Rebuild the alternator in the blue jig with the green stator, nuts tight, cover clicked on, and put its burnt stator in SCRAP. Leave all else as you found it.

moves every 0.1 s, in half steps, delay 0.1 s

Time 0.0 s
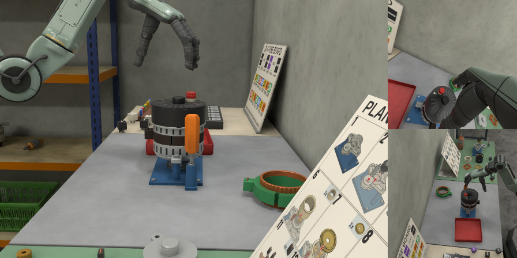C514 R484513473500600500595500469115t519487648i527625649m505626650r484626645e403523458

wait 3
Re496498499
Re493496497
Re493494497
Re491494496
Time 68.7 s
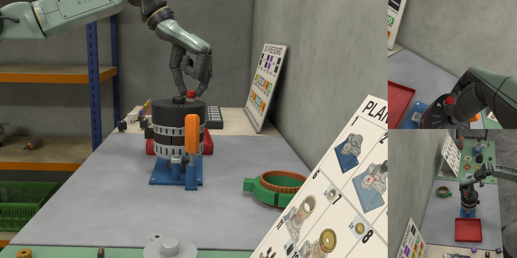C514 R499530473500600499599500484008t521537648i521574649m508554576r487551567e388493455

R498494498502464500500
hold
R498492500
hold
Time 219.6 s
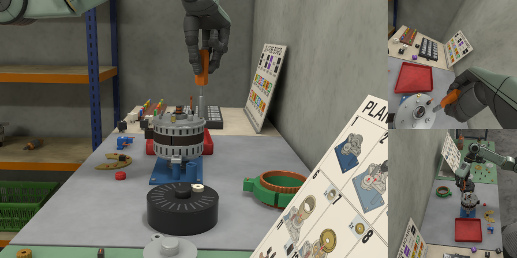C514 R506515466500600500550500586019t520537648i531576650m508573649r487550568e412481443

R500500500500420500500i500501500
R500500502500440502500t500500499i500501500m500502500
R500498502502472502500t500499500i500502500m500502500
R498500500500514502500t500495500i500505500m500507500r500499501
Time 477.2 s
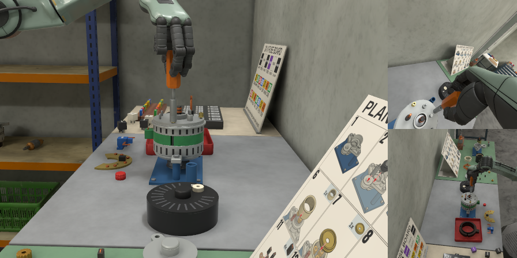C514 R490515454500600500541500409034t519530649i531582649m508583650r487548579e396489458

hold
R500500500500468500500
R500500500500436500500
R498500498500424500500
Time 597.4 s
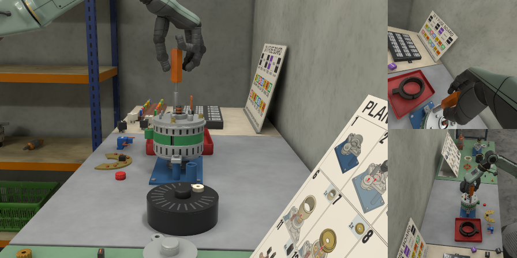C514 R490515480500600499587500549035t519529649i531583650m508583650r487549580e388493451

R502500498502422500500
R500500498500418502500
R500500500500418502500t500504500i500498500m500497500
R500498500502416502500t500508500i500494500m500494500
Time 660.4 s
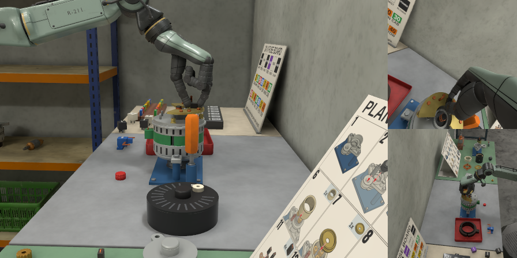C514 R501535466506600499599494490003t521541648i523571650m508554576r486552567e383494451

hold
hold
hold
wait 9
R500504500
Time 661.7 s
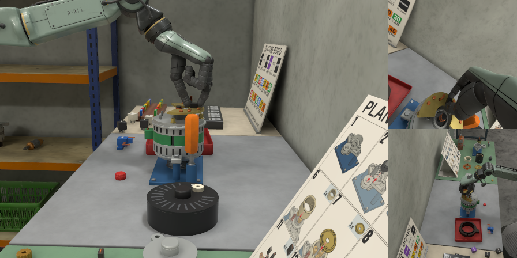C514 R501535466506600499599494490003t520541648i523571650m508554576r486552567e383494451

R500508500
R500508500
R500508500
hold
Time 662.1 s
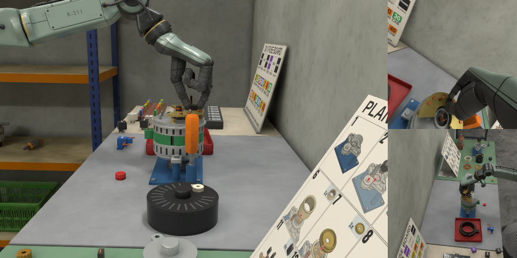C514 R501537466506600499599494490003t520541648i523571650m508554576r486552567e383494451

Rt505524491
hold
hold
hold
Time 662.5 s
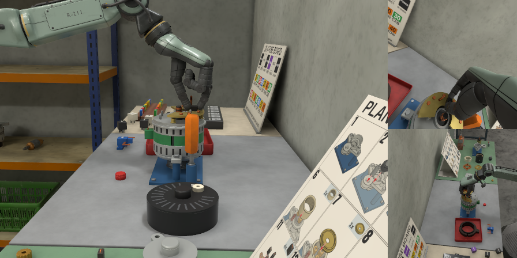C514 R501537466506600499599494490003t521541648i523571650m508554576r486552567e383494451

hold
hold
hold
hold
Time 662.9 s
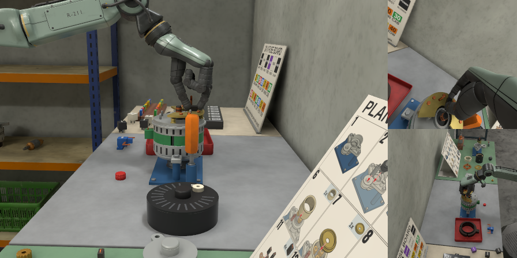C514 R501537466506600499599494490003t521541648i523571650m508554576r486552567e383494451

hold
hold
hold
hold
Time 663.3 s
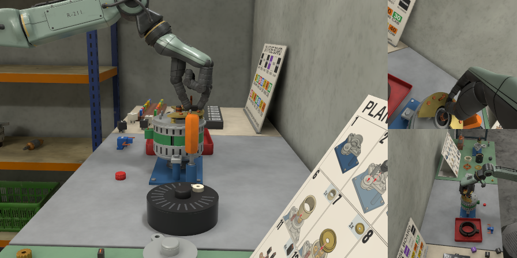C514 R501537466506600499599494490003t521541648i523571650m508554576r486552567e383494451

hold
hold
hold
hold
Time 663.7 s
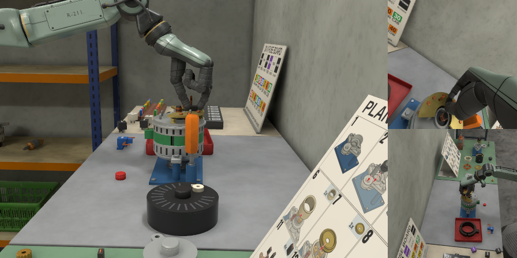C514 R501537466506600499599494490003t521541648i523571650m508554576r486552567e383494451

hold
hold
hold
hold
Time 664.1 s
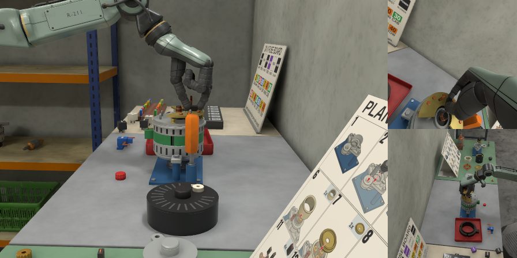C514 R501537466506600499599494490003t521541648i523571650m508554576r486552567e383494451

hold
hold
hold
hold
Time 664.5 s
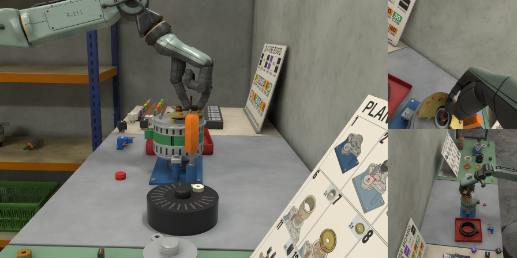C514 R501537466506600499599494490003t521541648i523571650m508554576r486552567e383494451

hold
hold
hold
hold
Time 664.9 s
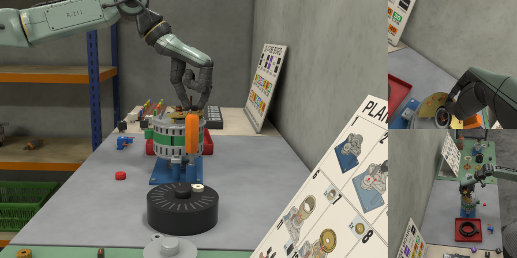C514 R501537466506600499599494490003t521541648i523571650m508554576r486552567e383494451

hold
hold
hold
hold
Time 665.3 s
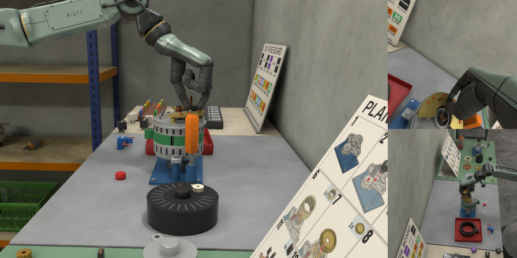C514 R501537466506600499599494490003t521541648i523571650m508554576r486552567e383494451

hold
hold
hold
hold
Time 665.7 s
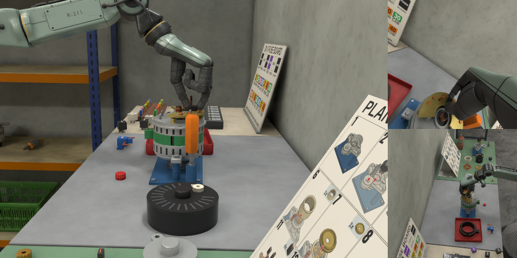C514 R501537466506600499599494490003t521541648i523571650m508554576r486552567e383494451

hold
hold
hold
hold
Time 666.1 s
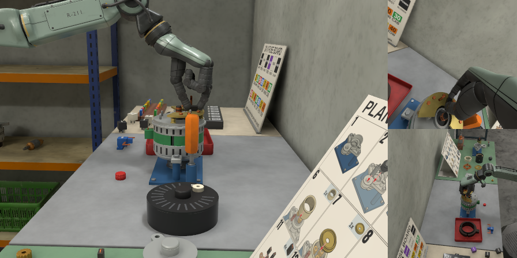C514 R501537466506600499599494490003t521541648i523571650m508554576r486552567e383494451

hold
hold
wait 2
Rt505524490
hold
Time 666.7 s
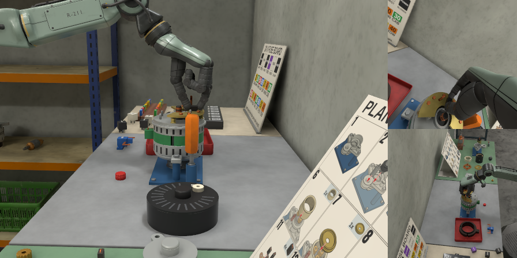C514 R501537466506600499599494490003t521541648i523571650m508554576r486552567e383494451

hold
hold
hold
hold
hold
